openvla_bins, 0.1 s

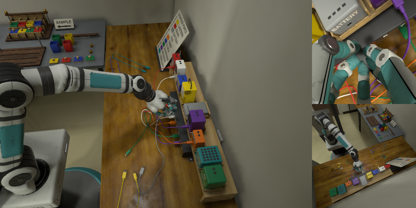R 68 33 977, 61 44 66, -78 46 41, 12, tips 0 -23 147, 11 -4 150, 5 8 148, -6 8 147, -12 -4 149. Base. Camera 906, 1 -63 -78

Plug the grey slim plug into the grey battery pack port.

133 130 131 128 130 128 0 128 128 128 128 128 128 128 128 128 128 128 128 128 128 128 128 128 128
